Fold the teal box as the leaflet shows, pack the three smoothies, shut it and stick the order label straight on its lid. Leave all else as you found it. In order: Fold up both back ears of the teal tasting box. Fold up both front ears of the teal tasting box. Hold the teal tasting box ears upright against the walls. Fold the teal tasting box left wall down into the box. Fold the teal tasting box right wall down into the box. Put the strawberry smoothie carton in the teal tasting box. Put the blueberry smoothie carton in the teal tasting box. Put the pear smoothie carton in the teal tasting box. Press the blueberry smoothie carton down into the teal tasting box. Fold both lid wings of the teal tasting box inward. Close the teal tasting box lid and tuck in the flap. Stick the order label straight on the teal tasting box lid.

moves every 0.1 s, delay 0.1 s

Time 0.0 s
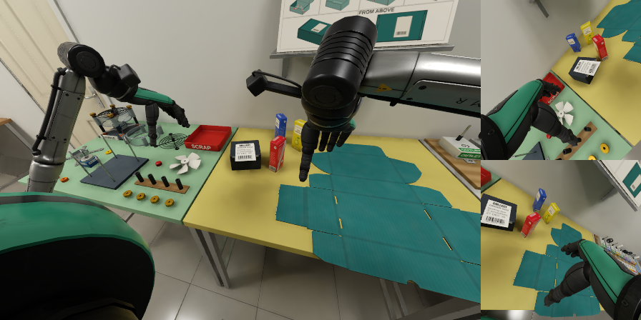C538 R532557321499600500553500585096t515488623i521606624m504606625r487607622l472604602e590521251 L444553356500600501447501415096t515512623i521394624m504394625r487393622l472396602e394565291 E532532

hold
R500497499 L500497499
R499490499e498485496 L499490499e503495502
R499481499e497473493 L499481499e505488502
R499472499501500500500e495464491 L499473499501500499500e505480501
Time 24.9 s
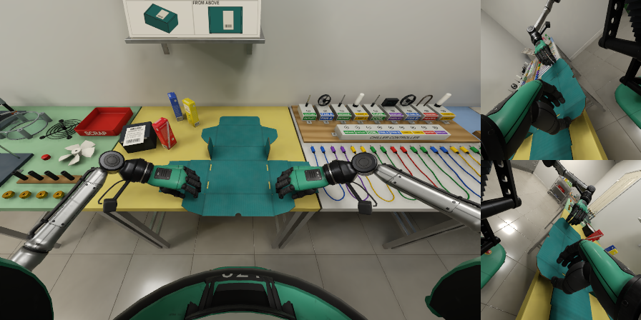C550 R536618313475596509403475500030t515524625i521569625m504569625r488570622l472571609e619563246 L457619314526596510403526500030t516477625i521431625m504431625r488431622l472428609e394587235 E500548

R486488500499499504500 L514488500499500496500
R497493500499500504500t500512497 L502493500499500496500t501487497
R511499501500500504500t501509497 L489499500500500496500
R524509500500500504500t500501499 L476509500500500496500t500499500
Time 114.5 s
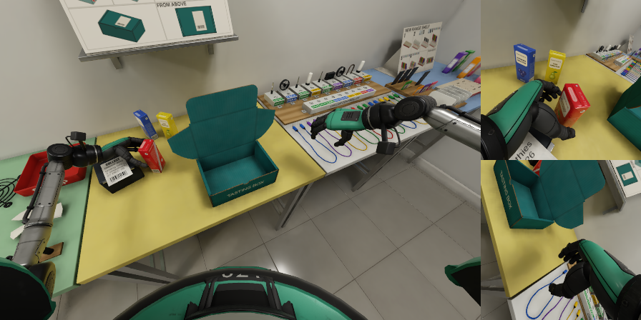C550 R569594351507595531412491547060t515510624i521585626m504584625r487584622l473587609e623548251 L411616351578563501501500400078t515500625i521407626m504407625r487407621l473406607e402590248 E500548

Lt500501500i500499500m500501500
Lt500498500i500502500m500502500r500506500l500505502
Lt500504499i500499499m500502500r500503500l500508502
Lt500496499i500505499m500508500r500507500l500509502
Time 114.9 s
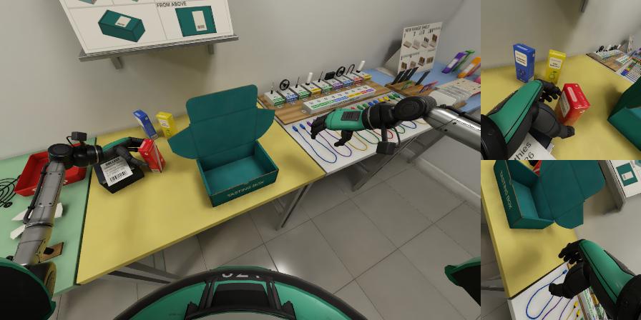C550 R569594351507595531412491547060t515510624i521585626m504584625r487584622l473587609e623548251 L412617351578563501501500400072t515496625i521409626m504409625r487410621l473409608e402590248 E500548

Lt500492499i500510500m500512500r500510500l500506500
Lt500490500i500512500m500511500r500510500l500504500
Lt500496500i500505500m500505500r500505500l500504500
Lt500501500i500505500m500499500r500503500
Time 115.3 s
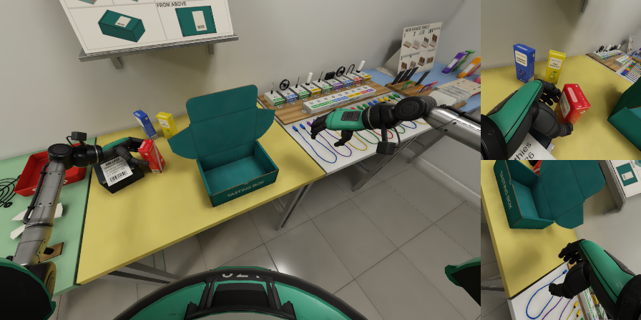C550 R569594351507595531412491547060t515510624i521585626m504584625r487584622l473587609e623548251 L412617352578563501502500400056t515490624i521418625m504419625r487419621l473417609e402590248 E500548

Lt500494500i500502500m500501500r500504500l500504500
Lt500486499i500505500m500503499
Lt501481498i500507499m500506499
L500499500t501483498i500508499
L499495500t501483498i500511499m500508499r500503500l500503500
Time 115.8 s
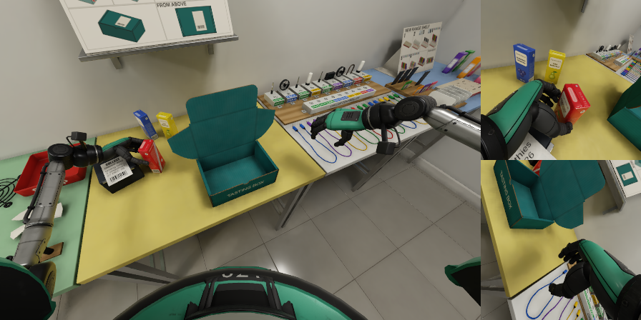C550 R569594351507595531412491547060t515510624i521585626m504584625r487584622l473587609e623548251 L412617351578563501501500400052t515487624i521420626m504420625r488424621l473422609e402590248 E500548

L498489500
L496479500
L496473499t502484498i500509499
L496474499500500500500t502486498i500508499m500506499
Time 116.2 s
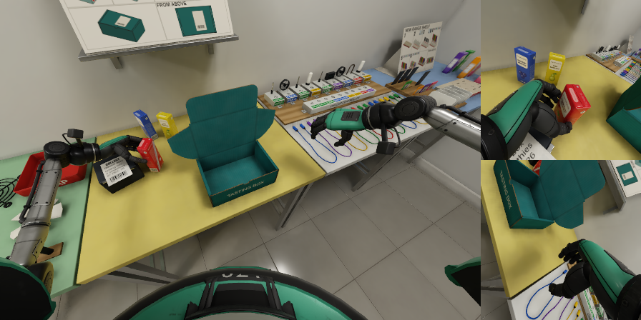C550 R569594351507595531412491547060t515510624i521585626m504584625r487584622l473587609e623548251 L411613351578563501501500400051t514487624i521421626m504420625r488427621l473425609e401590248 E500548

L497482499t502487499i500507499
L498490500t502488499
Li500506499m500505499
Lt502488499
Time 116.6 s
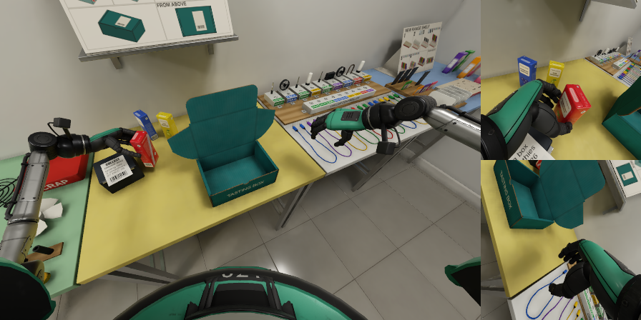C550 R569594351507595531412491547060t515510624i521585626m504584625r487584622l473587609e623548251 L409605351578563501502500400051t515487625i521421626m504421625r488427621l473425609e399588248 E500548

Lt502489499
hold
L502496496
L505491490500501501500
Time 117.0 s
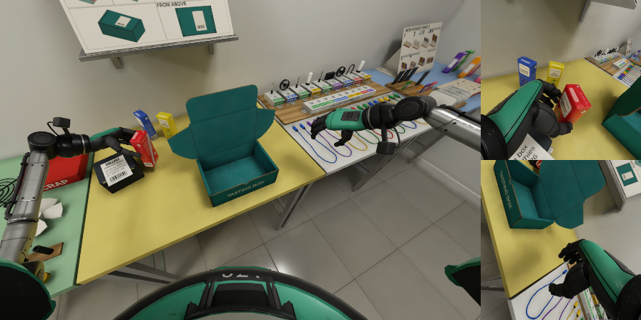C550 R569594351507595531412491547060t515510624i521585626m504584625r487584622l473587609e623548251 L410605351578563501501500400051t515487625i521421625m504421625r488427621l473425609e399588248 E500548

L513481479500502502500
L522470467501503503500
L532461457501504505500
L538457452501506507500
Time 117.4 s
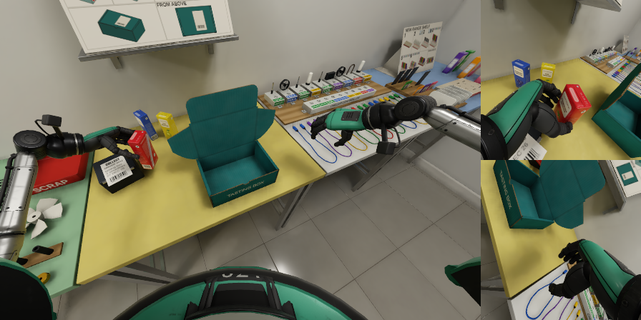C550 R569594351507595531412491547060t515510624i521585626m504584625r487584622l473587609e623548251 L416597342575566500499501400051t515487625i521421625m504421625r488427621l473425609e398589241 E500548

L543456452502507509500t501488498
L545456454502508510500
L552461463504511513500
L562470479506515519500
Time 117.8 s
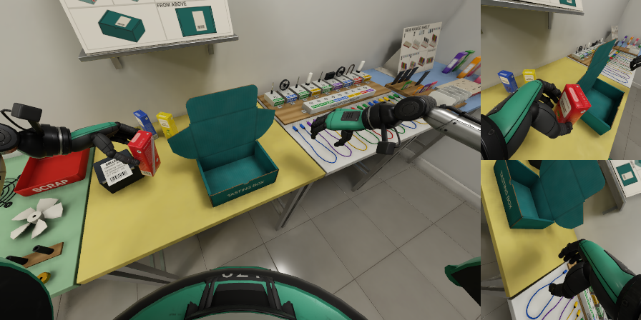C550 R569594351507595531412491547060t515510624i521585626m504584625r487584622l473587609e623548251 L432580323566575496490503401051t515487624i521421625m504421625r488427621l473425609e395588229 E500548

L571480494509518523500
L572489504512519526500e488477562
L571495510516521527500e511490573
L573498513521522529500e529496577
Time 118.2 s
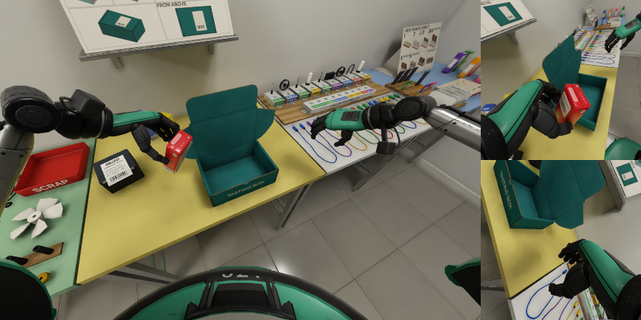C550 R569594351507595531412491547060t515510624i521585626m504584625r487584622l473587609e623548251 L459574321536593494464508407051t515487624i521421625m504421625r488427621l473425609e389579243 E500548

L573503515525523529500e538497569
L569514519528523526500e538499551
L564526524530522523500e535504533
L558536528532521520500
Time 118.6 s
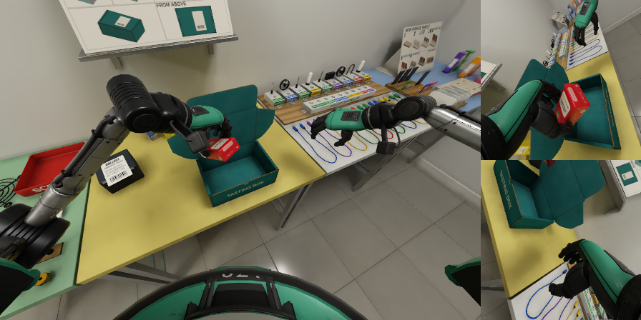C550 R569594351507595531412491547060t515510624i521585626m504584625r487584622l473587609e623548251 L485578329501598521433516427051t516487624i521421625m504421625r488427621l473425609e401578270 E500548

L552543529532519517500
L543550527529517513500t499487499i499507499m501505499
L532553521523513508500
L517551512514508504500
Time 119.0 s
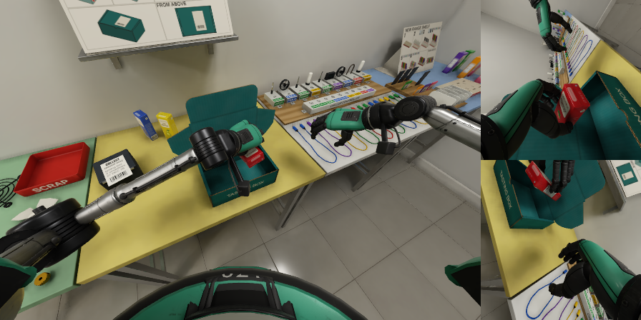C550 R569594351507595531412491547060t515510624i521585626m504584625r487584622l473587609e623548251 L503592340490583555416522451051t516487624i521421625m504421625r488427621l473425609e411583274 E500548

L505548504
L500545500
L499542500
L500536500
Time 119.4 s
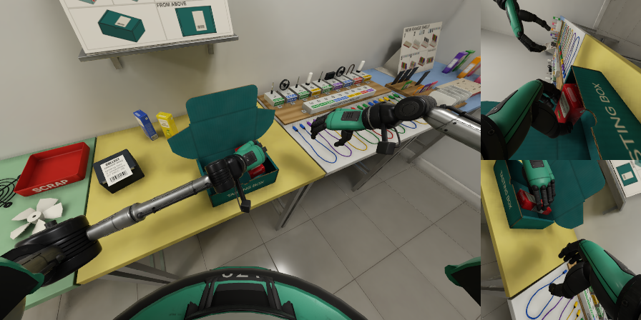C550 R569594351507595531412491547060t515510624i521585626m504584625r487584622l473587609e623548251 L507614344491575565412524459051t516487624i521421625m505421625r488427621l473425609e413588268 E500548

L500529500
L500521499
L500514500e501501498
L500508500
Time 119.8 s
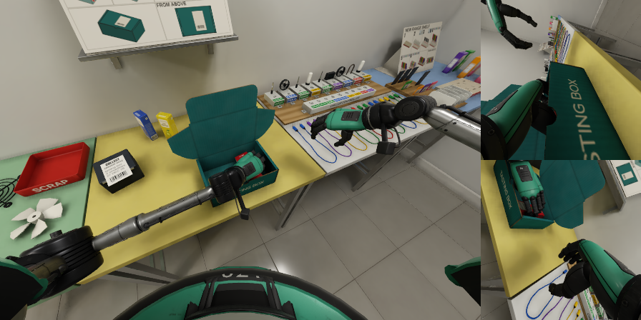C550 R569594351507595531412491547060t515510624i521585626m504584625r487584622l473587609e623548251 L507624344491575565412524459051t516487624i521421625m505421625r488427621l473425609e414591264 E500548

L499506500
Lm500506499
Lt503487499i500508499
Lm500507499
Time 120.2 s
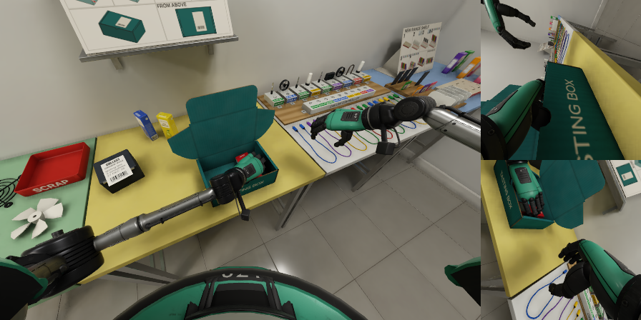C550 R569594351507595531412491547060t515510624i521585626m504584625r487584622l473587609e623548252 L507626344491575565412525460051t513487624i520421625m504420625r488427621l473425609e415592264 E500548

hold
L500499500
hold
hold
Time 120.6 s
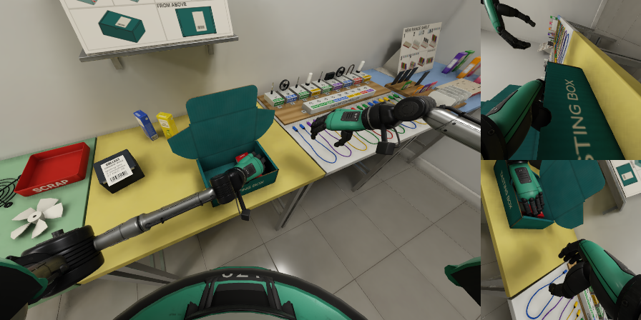C550 R569594351507595531412491547060t515510624i521585626m504584625r487584622l473587609e623548252 L507626344491575565412524459051t514487624i521421625m504420626r488427621l473425609e415591264 E500548

Lt503486499
L500499500
hold
hold
hold
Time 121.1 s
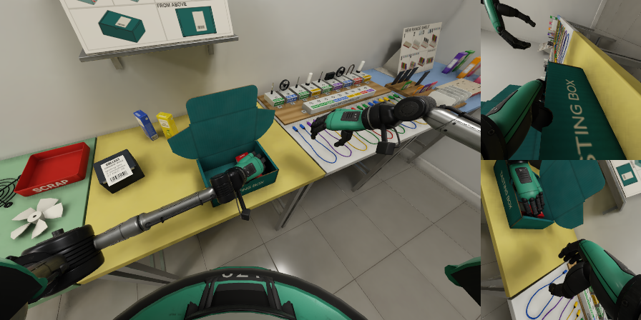C550 R569594351507595531412491547060t515510624i521585626m504584625r487584622l473587609e623548251 L507626344491575565412524460051t514487624i521421625m504420626r488427621l473425609e415591264 E500548

hold
L500500500t502492500i500504500m500503500
Lt500499500i500501500m500501500
Lt500501500i500499500m500499500r500499500l500499500
Lt500501500i500498500m500498500r500498500l500498500
Lt500501500i500498500m500498500r500497500l500497500
Lt500502500i500498500m500498500r500497500l500497500
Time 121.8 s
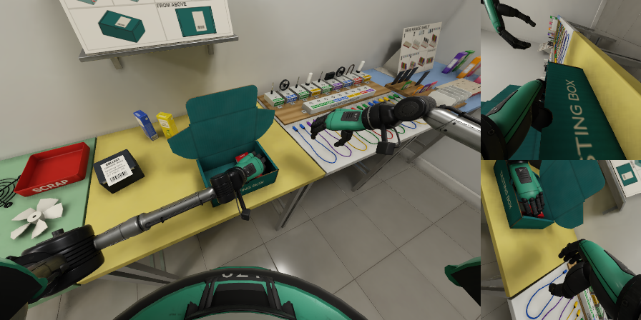C550 R569594351507595531412491547060t515510624i521585626m504584625r487584622l473587609e623548251 L507626344491575565412524460055t514489624i521419625m504418626r488426621l473424609e415591264 E500548

Lt501505500i500495500m500495500r500491500l500490500
Lt501504500m500496500r500489500l500492500
Lt501502500i500497500
Lm500500499l500498500
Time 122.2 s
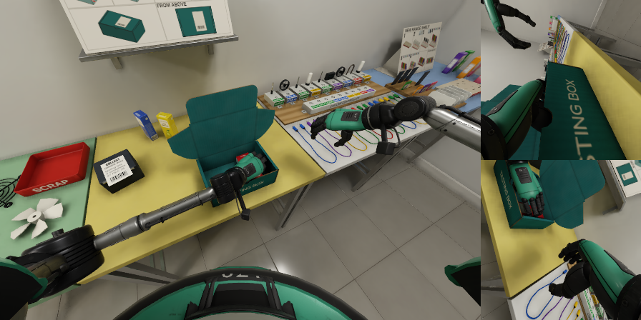C550 R569594351507595531412491547060t515510624i521585626m504584625r487584622l473587609e623548251 L507626344491575565412524459064t515493625i521414625m504414626r487418622l473414609e415591264 E500548

hold
L499497499l500498500
L498490499
L498478500
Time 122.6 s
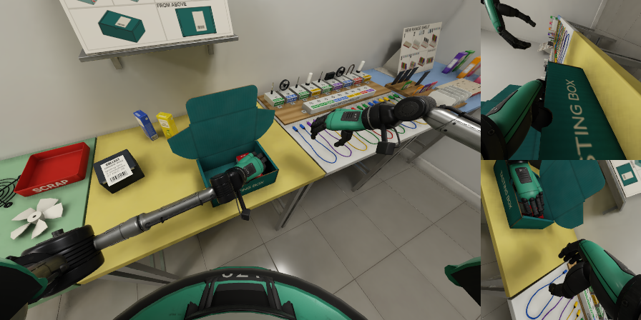C550 R569594351507595531412491547060t515510624i521585626m504584625r487584622l473587609e623548251 L507625344491575565412524459064t515493624i521414625m504414625r487414621l473412609e415591264 E500548

L499464501t500502500i500497500m500497500r500497500l500497499
L500451500
L496442497498498499500t500503500i500497500m500497500r500497500
L485438491494493498500r500498500
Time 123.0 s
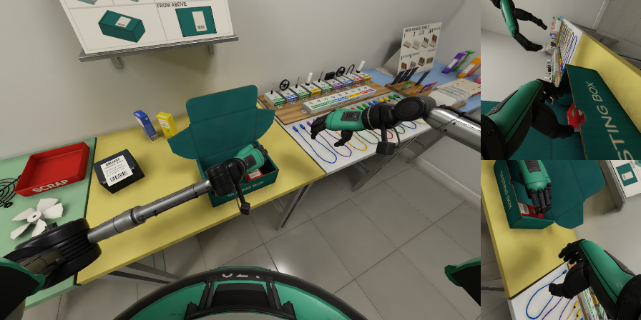C550 R569594351507595531412491547060t515510624i521585626m504584625r487584622l473587609e623548251 L507613344491575565412524459068t515495625i521411625m504412625r487411621l473409609e413588267 E500548

L471439484489487496500t500501500e490485511
L459445477485482494500
L450450475483478491500t500501500i500499500m500499500r500499500l499499500
L445453476482477489500
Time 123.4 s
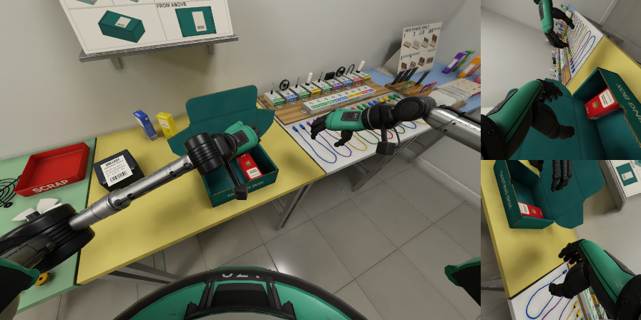C550 R569594351507595531412491547060t515510624i521585626m504584625r487584622l473587609e623548251 L499592339487582556418523447071t515496625i521410625m504411625r487410622l473408608e409583271 E500548

L442454479482476487500i500499500m500498500r500499500
L440455481483475485500
L436462484485473483500t500501500i500499500r500499500l500498499
L430475488486472481500r500499500
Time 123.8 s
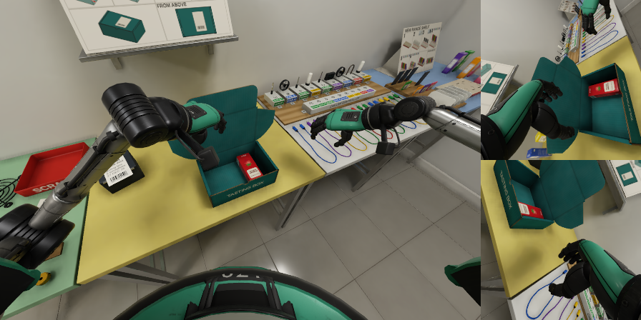C550 R569594351507595531412491547060t515510624i521585626m504584625r487584622l473587609e623548251 L478574329489594531442520421073t515497625i521409625m504409625r487409622l472408608e402579269 E500548

L425490493487471479500t500502500i500498500m500499500r500498500e478508456
L422502498489470477500e488518446
L423512505492470476500t500502500m500498500l499496499e501525445
L426522514495472478500t500501500r500499500e512526450
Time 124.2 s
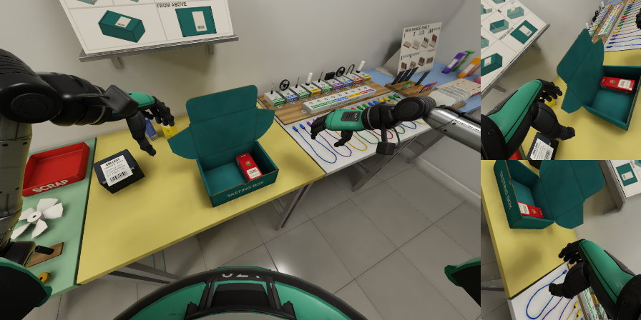C550 R569594351507595531412491547060t515510624i521585626m504584625r487584622l473587609e623548251 L447566323512599512486514402076t515499625i521408625m504408625r487407622l473409609e394582254 E500548

L430530522498474479500t500501500i500499500r500499500e519525461
L433535528500475481500
L436537533502475481500t500501500i500498500m500499500r500498500l500498499
L439535538504475482500t500501500
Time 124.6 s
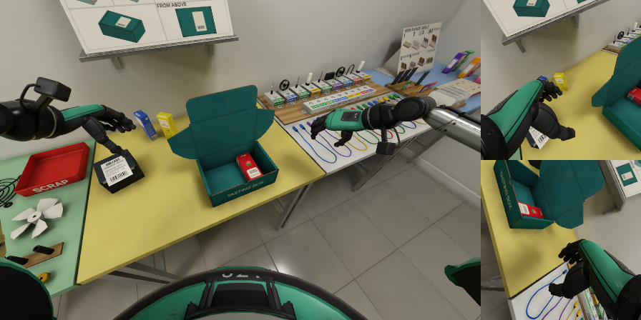C550 R569594351507595531412491547060t515510624i521585626m504584625r487584622l473587609e623548252 L420575330536592516524508403078t515500625i521407625m504407625r487406622l472405607e400591238 E500548

L443534543505476483500t500502500m500498500
L447531549506477484500i500499500
L452529554507479486500i500499500m500498500r500499500
L457526559508480488500
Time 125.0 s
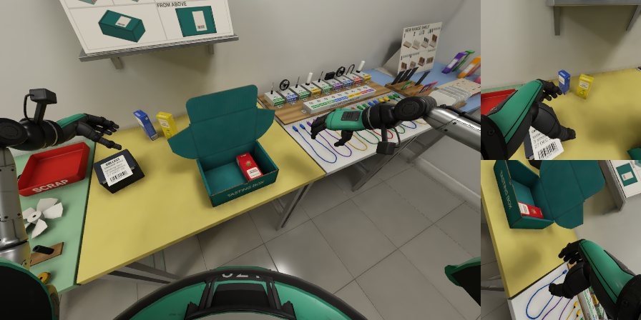C550 R569594351507595531412491547060t515510624i521585626m504584625r487584622l473587609e623548252 L398588347549580535554503416082t515502624i521405626m504405625r487404622l472403606e407595241 E500548

L462524561507482490500t500501500i500499500r500499500l500499500
L468522561507484491500r500499500
L475518554506486493500
L484514540504490496500
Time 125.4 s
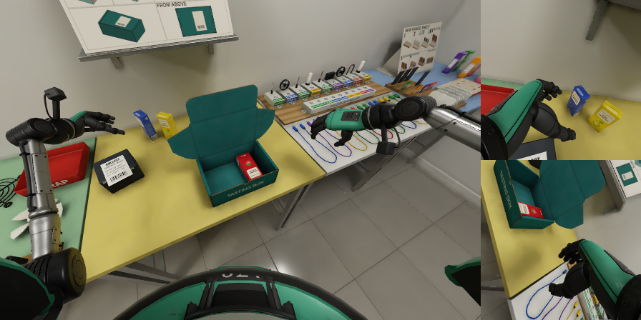C550 R569594351507595531412491547060t515510624i521585626m504584625r487584622l473587609e623548251 L384595368551569551570501429084t515503624i521404625m504404625r487404622l472403606e410593256 E500548

L491508524502494498500
L496505510
hold
hold
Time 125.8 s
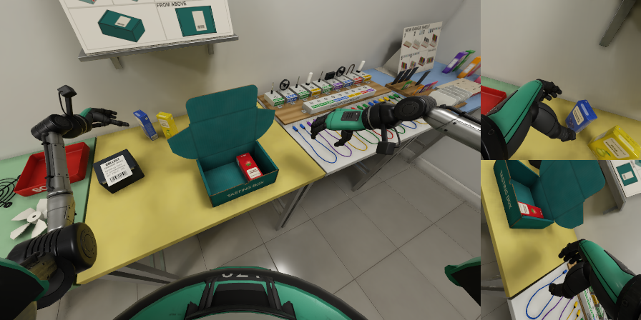C550 R569594351507595531412491547060t515510624i521585626m504584625r487584622l473587609e623548251 L378600383549563560578499437084t515503624i521404625m504404625r487403622l472403606e412589265 E500548

L500501500
hold
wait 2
L499500501
hold
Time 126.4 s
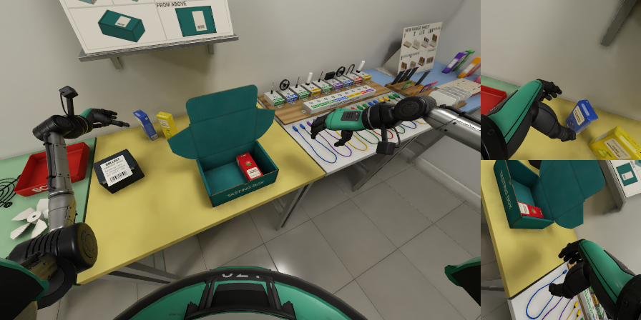C550 R569594351507595531412491547060t515510624i521585626m504584625r487584622l473587609e623548251 L378600383549563560578500437084t515503624i521404625m504404625r487403622l472403606e412590265 E500548

hold
hold
L501502502500502500500
L503504505500504500500
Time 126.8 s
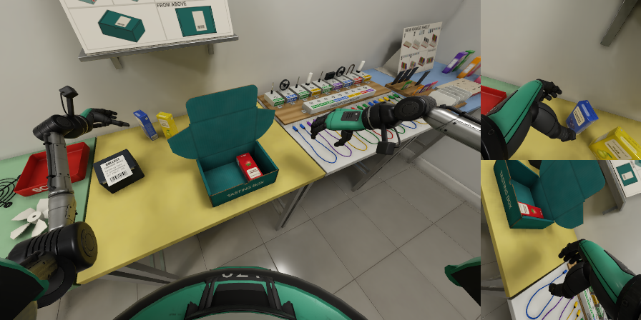C550 R569594351507595531412491547060t515510624i521585626m504584625r487584622l473587609e623548251 L378600383549563561578500437084t515503624i521404625m504404625r487403622l472403606e412589265 E500548

L507510511500506500500
L510515516500506500500
L513522517500504500500
L514525516t500499500m500501500
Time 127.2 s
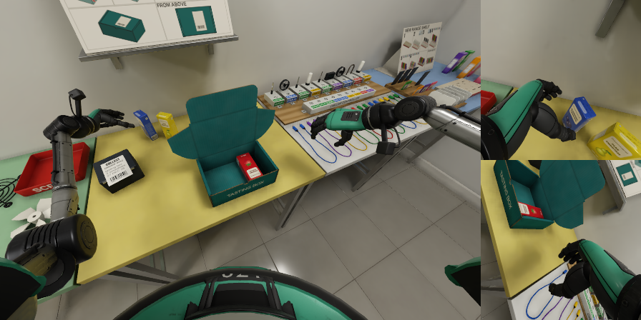C550 R569594351507595531412491547060t515510624i521585626m504584625r487584622l473587609e623548251 L381605388553563556573500432084t515503624i521404625m504404625r487403622l472403606e412587268 E500548

L515524514
L512518512t500498500i500502500m500503500r500503500l500502501
L510513510t500497500m500501500l500503501
L508510509t500492501i500504501m500503501r500504500l500503501
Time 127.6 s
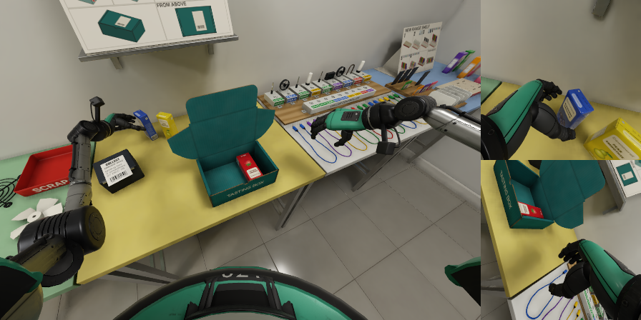C550 R569594351507595531412491547060t515510624i521585626m504584625r487584622l473587609e623548251 L387614393554563556572500431081t515501625i521405626m504406625r487405622l472404606e414586272 E500548

L506507507t500497500i500503500m500502500l500502501
L504504504t500496500m500502500
Lt500502499i500499499
Lt500499500i499500500m500501500
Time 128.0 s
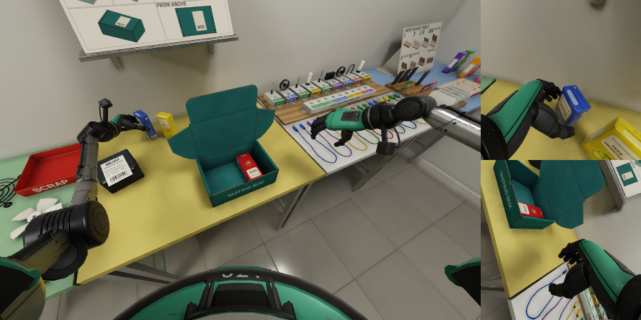C550 R569594351507595531412491547060t515510624i521585626m504584625r487584622l473587609e623548251 L389616396554563556573500431073t515496625i521408626m504408625r487407622l472406608e416585275 E500548

L500500500t500499500i500502500m500503500r500503500l500502501
Lt500493500i500508500m500508500r500508500l500507502
Lt500489500i500511500m500512500r500512500l500512501
Lt500489500i500512500m500511500r500511500l500511501
Lt500499500i500499500m500498500r500502500l500501500
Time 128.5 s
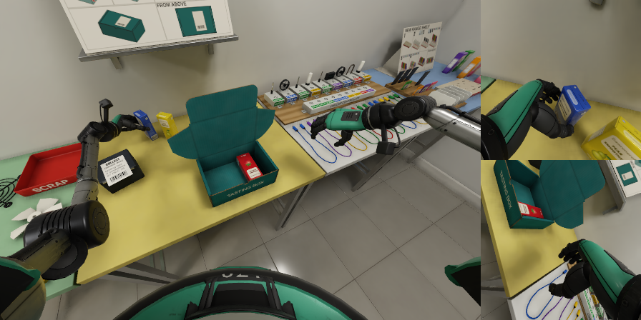C550 R569594351507595531412491547060t515510624i521585626m504584625r487584622l473587609e623548251 L389617396554563556573500431061t515492625i521415625m504416625r487415622l473414610e416585275 E500548

Lt500497500i500498500m500496500l500497500
Lt501489499i500501500m500498500
Lt501486499i500505500m500502500
Lt501485498i500510499m500506499r500501500
